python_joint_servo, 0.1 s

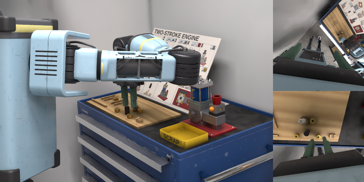R joints 85 66 -76 128 -95 94 -99, 346 -288 65, 0 0 -100, -33 -94 0, 28. L joints 163 -2 -117 58 -25 105 -126, 361 -11 478, 0 0 -100, 0 -100 0, 110. Torso joints 507. Base. Camera -996 -889 558, 88 37 -29, 37 -93 -6
right.servo_j([1.480, 1.146, -1.319, 2.235, -1.650, 1.642, -1.735])
right.gripper.move(0.028)
left.servo_j([2.836, -0.032, -2.036, 1.018, -0.434, 1.841, -2.205])
left.gripper.move(0.110)
torso.move(0.507)
base.move(0.000, 0.000, 0.000)

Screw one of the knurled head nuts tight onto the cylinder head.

right.servo_j([1.461, 1.148, -1.328, 2.235, -1.671, 1.625, -1.736])
